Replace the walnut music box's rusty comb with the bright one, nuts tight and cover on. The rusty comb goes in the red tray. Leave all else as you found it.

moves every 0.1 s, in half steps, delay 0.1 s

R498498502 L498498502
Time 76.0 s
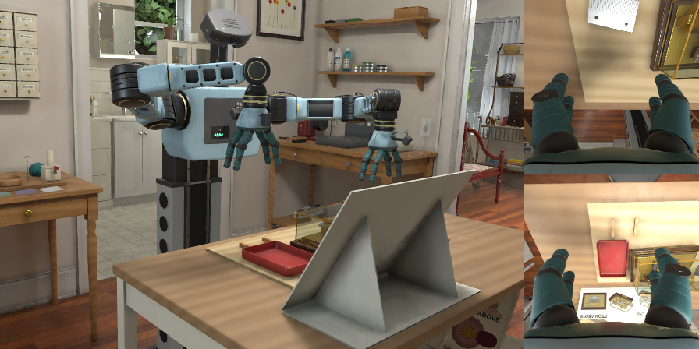C510 R501547566500600500575500566112t519434631i519566631m481566631r481434631e425502567 L595563626500600500425500434112t519566631i519434631m481434631r481566631e585518701

B500498496
B500493485
B500485470
B500478455
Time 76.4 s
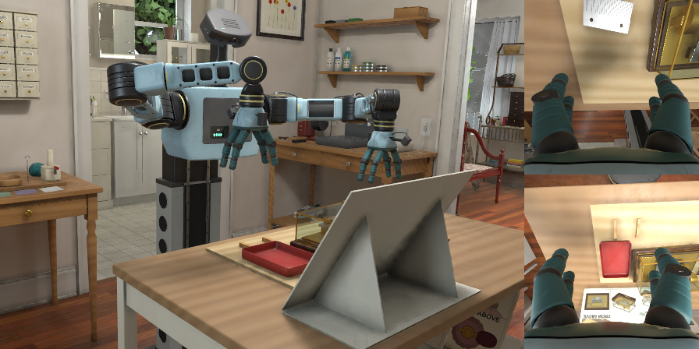C510 R495546563499600500578501562112t519434631i519566631m481566631r481434631e418502566 L592563619499600500422499437112t519566631i519434631m481434631r481566631e583518694

R489502494 B500472443
B499467434
B499464428
B498464425
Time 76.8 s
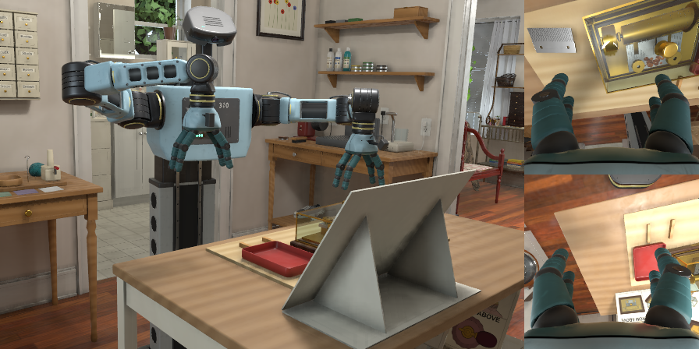C510 R461547550500600500588500547112t519434631i519566631m481566631r481434631e387502568 L566563587500600500412500453112t519566631i519434631m481434631r481566631e573518663

R499498504 B498464426
B499466431
B500470439
B500476449
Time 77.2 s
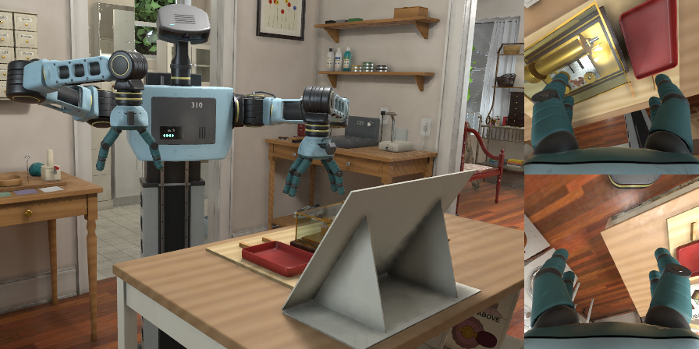C510 R426547545500600500595500530112t519434631i519566631m481566631r481434631e361502575 L536562562500600500405500469112t519566631i519434631m481434631r481566631e559518639

B500482462
B500489478
hold
hold
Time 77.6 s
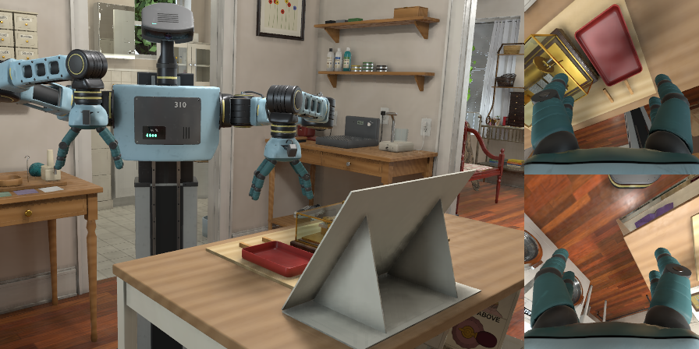C510 R407547544500600500598500521112t519434631i519566631m481566631r481434631e342502582 L519562551500600500402500479112t519566631i519434631m481434631r481566631e547518623

hold
hold
hold
hold
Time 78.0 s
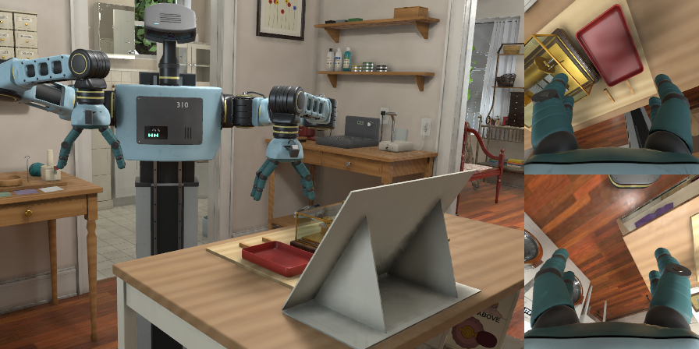C510 R409547544500600500598500521112t519434631i519566631m481566631r481434631e342502582 L520563552500600500402500479112t519566631i519434631m481434631r481566631e547518623

hold
L500500502
hold
hold
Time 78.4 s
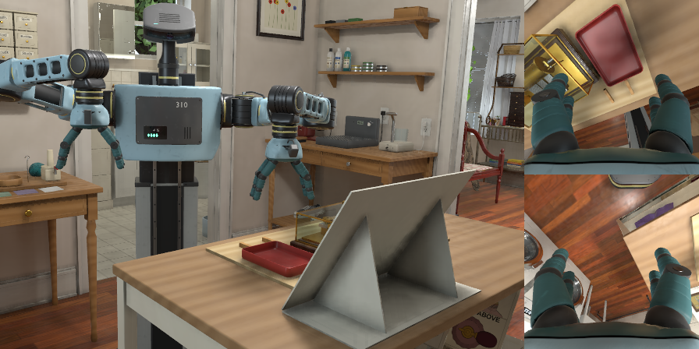C510 R409547544500600500598500521112t519434631i519566631m481566631r481434631e342502582 L520563552500600500402500479112t519566631i519434631m481434631r481566631e547518623

hold
R488500504500502500500 L505498505500486500500t500497500i500504500m500504500r500496500
R477498506500504500500 L511498508500470500500t500488500i500512500m500512500r500488500
R455498509500508500500 L524498512500440500500t500488500i500512500m500512500r500488500
R441498513500510500500 L535498517500414500500t500489500i500511500m500511500r500489500
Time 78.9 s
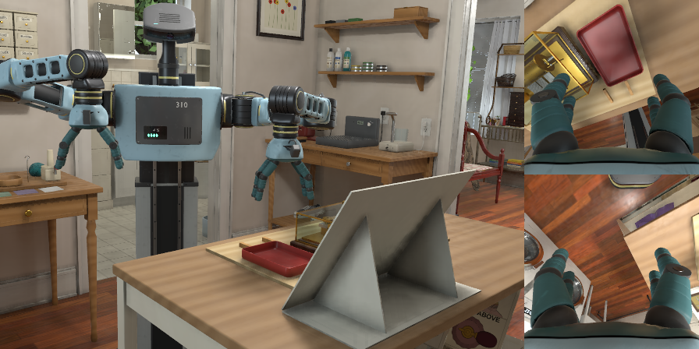C510 R407547544500600500598500521112t519434631i519566631m481566631r481434631e341503582 L520563552500600500404500473106t519561631i519438631m481438631r481562631e547518623

R441500513500510500500 L544498520500392500500t500489500i500511500m500511500r500489500
R451500512500508500500 L548498521500382500500t500489500i500511500m500511500r500489500
L552498520500376498500t500489500i500511500m500511500r500489500
L552498520500374498500t500489500i500511500m500511500r500489500
